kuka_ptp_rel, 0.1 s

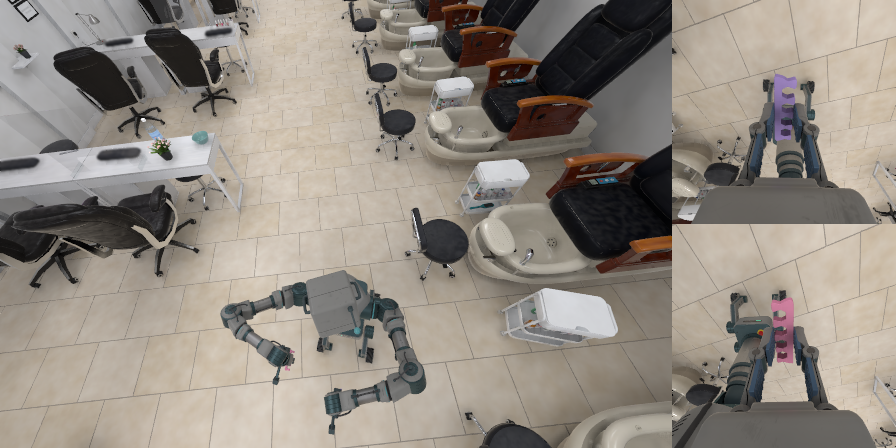R joints 136 57 -94 128 -65 96 -108, 398 -216 890, 0 1 -100, 0 -100 -1, 23. L joints 143 23 -109 97 122 -83 67, 508 53 900, 0 0 -100, 0 -100 0, 23. Torso joints 138. Base. Camera 426 131 2299, -51 -17 -84, -20 98 -7

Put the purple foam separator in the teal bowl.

R: PTP_REL {A1 0.01, A2 0.09, A3 0.01, A4 0.04, A5 0.00, A6 0.00, A7 -0.04}
R: GRIP(21.3)
L: PTP_REL {A1 0.02, A2 -0.06, A3 0.01, A4 -0.01, A5 0.01, A6 -0.01, A7 0.05}
L: GRIP(21.2)
SET_base({forward -14.5, left -26.9, turn_left -2.65})
